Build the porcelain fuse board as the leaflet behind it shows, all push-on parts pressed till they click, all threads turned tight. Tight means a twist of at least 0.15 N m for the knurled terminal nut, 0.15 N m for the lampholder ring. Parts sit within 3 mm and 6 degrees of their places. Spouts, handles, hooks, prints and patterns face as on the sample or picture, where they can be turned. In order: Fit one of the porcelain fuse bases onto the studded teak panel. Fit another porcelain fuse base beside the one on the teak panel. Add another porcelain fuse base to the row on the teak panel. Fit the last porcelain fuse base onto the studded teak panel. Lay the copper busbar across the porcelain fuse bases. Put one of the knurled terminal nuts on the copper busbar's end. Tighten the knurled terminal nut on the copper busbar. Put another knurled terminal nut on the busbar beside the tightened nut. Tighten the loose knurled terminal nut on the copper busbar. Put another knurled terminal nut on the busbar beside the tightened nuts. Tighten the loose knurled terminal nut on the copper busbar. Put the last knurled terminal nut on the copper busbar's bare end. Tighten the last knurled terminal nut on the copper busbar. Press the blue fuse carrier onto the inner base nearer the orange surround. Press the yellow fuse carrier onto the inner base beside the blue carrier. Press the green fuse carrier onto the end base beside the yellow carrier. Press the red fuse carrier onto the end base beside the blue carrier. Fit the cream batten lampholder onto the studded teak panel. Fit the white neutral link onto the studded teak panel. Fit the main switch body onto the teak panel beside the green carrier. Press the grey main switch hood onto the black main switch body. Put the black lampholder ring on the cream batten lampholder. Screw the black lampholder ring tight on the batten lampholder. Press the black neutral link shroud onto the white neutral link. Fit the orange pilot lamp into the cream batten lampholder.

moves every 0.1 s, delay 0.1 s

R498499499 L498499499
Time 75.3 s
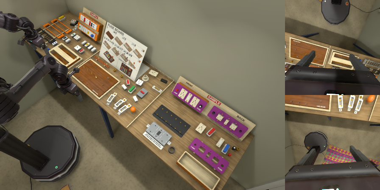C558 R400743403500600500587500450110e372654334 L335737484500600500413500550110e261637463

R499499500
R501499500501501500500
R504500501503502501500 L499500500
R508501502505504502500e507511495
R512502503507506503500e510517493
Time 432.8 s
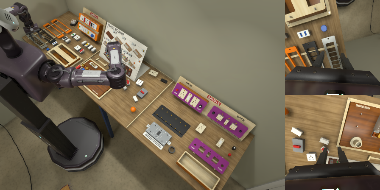C558 R457787470500600500410500545032e468698398 L275796583500600499411500454051e249703517

B502512487
B504526474
B506540461
B508548454
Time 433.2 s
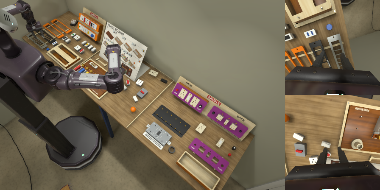C558 R454787465500600500414499551032e458698396 L280794591500600500408500461051e249703528

B510551450
B510549452
B508544457
B506534465
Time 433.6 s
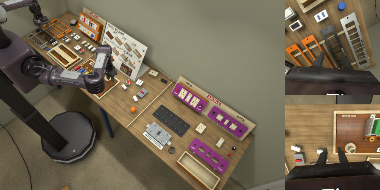C558 R442786463500600500422501563032e437698392 L287796613500600499403500474051e249703554

B504521477
B501509490
B499508492
B498518482
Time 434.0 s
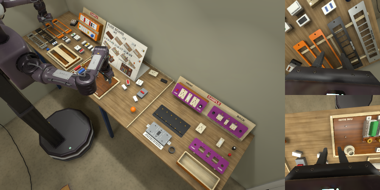C558 R439787461500600500425500567032e430698390 L292795618500600500402500479051e250703561

B497532468
B496543458
B496550453
B496552452
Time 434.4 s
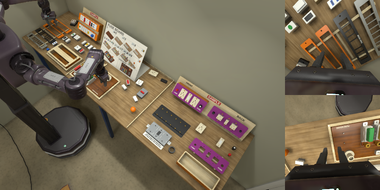C558 R427787455500600500434500575032e410698387 L299795629500600500400500491051e251703577

B496549454
B496540460
B497529470
B499516483
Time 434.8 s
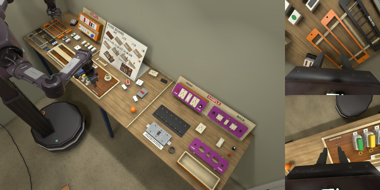C558 R413786453500600500443500582032e388698386 L308796640500600499400500503051e254703594

B499507492
B496511488
B491524474
B486538460
